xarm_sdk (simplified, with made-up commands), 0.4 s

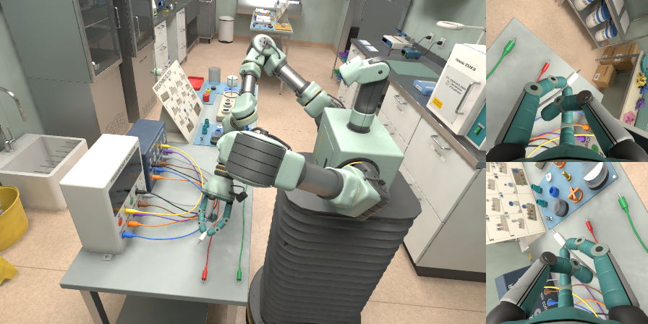R 438 -257 1000, 29 -62 -73, -31 66 -69, 15, tips 0 28 102, 9 1 144, -8 0 144. L 441 263 999, 22 65 -73, 24 69 68, 16, tips 0 -28 103, 9 -4 146, -9 -4 145. Base. Camera 357 798 1614, 0 -82 -58, -100 -6 7
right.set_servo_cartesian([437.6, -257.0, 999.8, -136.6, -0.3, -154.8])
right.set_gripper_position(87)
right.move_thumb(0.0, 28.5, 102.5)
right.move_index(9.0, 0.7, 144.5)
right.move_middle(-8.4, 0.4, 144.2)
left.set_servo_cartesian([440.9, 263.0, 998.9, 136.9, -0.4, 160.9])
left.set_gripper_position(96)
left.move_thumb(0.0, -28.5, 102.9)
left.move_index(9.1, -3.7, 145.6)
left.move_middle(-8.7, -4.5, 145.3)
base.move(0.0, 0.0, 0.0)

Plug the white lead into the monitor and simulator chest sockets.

right.set_servo_cartesian([505.0, -226.8, 1010.7, -136.3, -0.1, -130.6])
right.set_gripper_position(0)
right.move_thumb(0.0, 28.6, 102.3)
right.move_index(-4.0, -1.0, 137.9)
right.move_middle(4.5, -0.2, 137.9)
left.set_servo_cartesian([508.2, 202.6, 1011.0, 138.1, -0.6, 135.2])
left.set_gripper_position(6)
left.move_thumb(0.0, -28.6, 102.8)
left.move_index(-3.0, -2.3, 139.4)
left.move_middle(3.2, -2.8, 139.7)
base.move(0.1, 0.0, 0.0)
